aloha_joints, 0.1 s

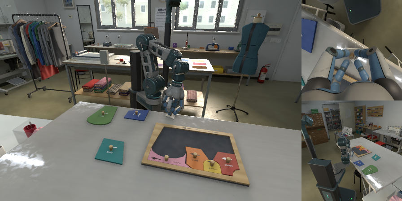R joints 46 -62 -23 141 18 64 -28, 368 -125 37, -2 -15 -99, 88 46 -8, 27, tips 0 -22 158, 24 0 157, 0 24 157, -23 0 157. Torso joints 580. Base. Camera 983 -678 516, -75 49 -45, 55 84 1
[0.804, -1.084, -0.397, 2.458, 0.313, 1.119, -0.485, 0.17, 0.000, -0.022, 0.158, 0.024, 0.000, 0.157, 0.000, 0.024, 0.157, -0.023, 0.000, 0.157, 0.580, 0.000, 0.000, 0.000]

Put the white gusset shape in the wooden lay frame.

[0.842, -1.127, -0.367, 2.460, 0.289, 1.086, -0.455, 0.12, 0.000, -0.017, 0.158, 0.020, 0.000, 0.157, 0.000, 0.020, 0.157, -0.019, 0.000, 0.157, 0.580, 0.000, 0.000, 0.000]
